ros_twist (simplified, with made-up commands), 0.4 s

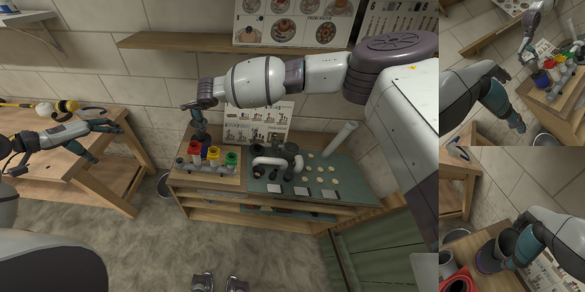R 695 181 263, 1 1 -100, 87 50 1, 88, tips 20 4 153, 30 112 155, 5 112 153. L 442 481 334, 36 -20 -91, -79 45 -41, 119, tips 21 14 152, 30 -130 154, 6 -130 154. Base. Camera 118 7 755, 65 7 -75, 11 -99 0

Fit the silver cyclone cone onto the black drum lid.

right_twist: {linear: {x: -0.001, y: 0.000, z: 0.042}, angular: {x: 0.00, y: 0.00, z: 0.00}}
right_gripper: {position: 0.073}
right_thumb: {thumb_x: 0.000, thumb_y: 0.000, thumb_z: 0.000}
right_index: {index_x: 0.000, index_y: 0.000, index_z: 0.000}
right_middle: {middle_x: 0.000, middle_y: 0.000, middle_z: 0.000}
left_twist: {linear: {x: 0.000, y: 0.000, z: 0.000}, angular: {x: 0.00, y: 0.00, z: 0.00}}
left_gripper: {position: 0.119}
left_thumb: {thumb_x: 0.000, thumb_y: 0.000, thumb_z: 0.000}
left_index: {index_x: 0.000, index_y: 0.000, index_z: 0.000}
left_middle: {middle_x: 0.000, middle_y: 0.000, middle_z: 0.000}
cmd_vel: {linear: {x: 0.000, y: 0.000}, angular: {z: 0.000}}
